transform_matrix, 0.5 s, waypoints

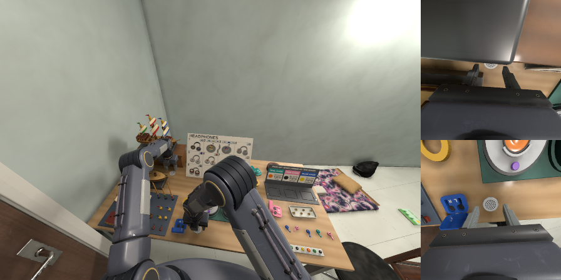R 317 108 40, 0 0 -100, -1 -100 0, 54. L 641 352 53, 0 0 -100, -1 -100 0, 54. Base. Camera 58 12 808, 77 9 -63, 12 -99 0
right matrix: 1.000 -0.007 -0.003 0.317 -0.007 -1.000 0.000 0.108 -0.003 0.000 -1.000 0.040; gripper: 0.054
left matrix: 1.000 -0.006 -0.001 0.641 -0.006 -1.000 -0.005 0.352 -0.001 0.005 -1.000 0.053; gripper: 0.054
base: 0.000 0.000 0.000

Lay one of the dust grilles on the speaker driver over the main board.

right matrix: 1.000 -0.015 0.004 0.318 -0.015 -1.000 0.001 0.109 0.004 -0.001 -1.000 0.013
left matrix: 1.000 -0.006 -0.002 0.641 -0.006 -1.000 -0.005 0.352 -0.002 0.005 -1.000 0.053
